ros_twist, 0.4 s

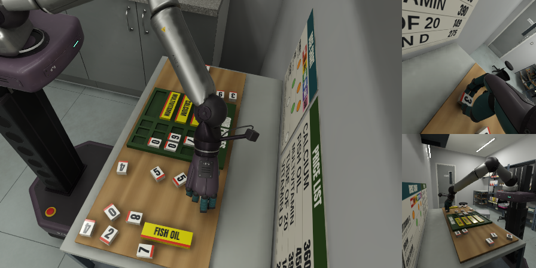R 637 -215 31, 0 0 -100, 16 -99 0, 21, tips 15 30 123, 23 66 125, 6 66 125, -10 41 64, -21 39 58. Base. Camera 642 -515 682, -8 61 -79, 97 22 7

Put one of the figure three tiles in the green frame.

twist: {linear: {x: -0.011, y: 0.014, z: 0.087}, angular: {x: 0.00, y: 0.00, z: 0.22}}
gripper: {position: 0.006}
thumb: {thumb_x: 0.000, thumb_y: 0.000, thumb_z: 0.000}
index: {index_x: 0.000, index_y: -0.005, index_z: 0.001}
middle: {middle_x: 0.000, middle_y: 0.000, middle_z: 0.000}
ring: {ring_x: 0.000, ring_y: 0.000, ring_z: -0.010}
little: {little_x: 0.002, little_y: 0.003, little_z: -0.004}
cmd_vel: {linear: {x: 0.000, y: 0.000}, angular: {z: 0.000}}
